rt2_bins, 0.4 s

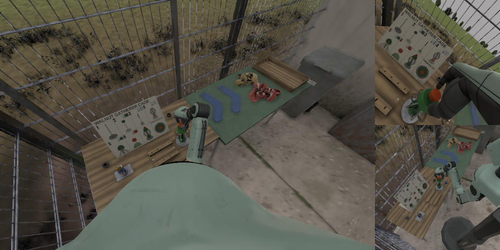R 580 -22 223, 0 0 -100, 82 58 1, 29, tips 19 22 149, 20 89 150, 8 52 89, -14 49 79. Base. Camera 101 -8 929, 55 -6 -83, -10 -99 0

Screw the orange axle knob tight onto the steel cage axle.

0 128 128 128 128 128 128 201 128 131 128 128 125 129 128 128 128 128 128 128 128 128 128
